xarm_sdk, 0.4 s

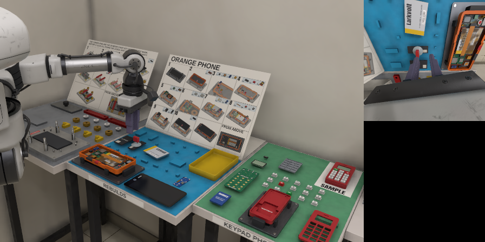R 733 100 81, -2 2 -100, -98 -22 2, 26. Base. Camera -25 -634 550, 75 53 -39, 59 -81 3
arm.set_servo_cartesian([733.4, 99.9, 80.7, 178.9, 1.4, -77.4])
arm.set_gripper_position(199)
base.move(0.0, 0.0, 0.0)

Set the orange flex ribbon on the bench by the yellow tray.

arm.set_servo_cartesian([705.8, 93.9, 81.1, 177.5, 4.1, -61.0])
arm.set_gripper_position(508)
